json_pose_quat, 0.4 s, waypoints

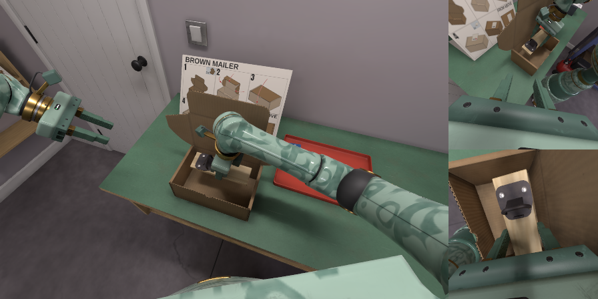R 447 -59 111, 21 8 -97, 87 -48 14, 57. L 504 240 260, 0 -74 -67, -100 0 1, 44. Base. Camera 102 -11 634, 62 -10 -78, -15 -99 0
{"right": {"position": [0.447, -0.059, 0.111], "rotation": [0.018, 0.853, 0.510, 0.110], "gripper": 0.057}, "left": {"position": [0.504, 0.240, 0.260], "rotation": [0.288, 0.650, -0.644, 0.282], "gripper": 0.044}, "base": [0.000, 0.000, 0.000]}

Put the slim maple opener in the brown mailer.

{"right": {"position": [0.443, -0.058, 0.031], "rotation": [0.018, 0.852, 0.512, 0.111], "gripper": 0.047}}
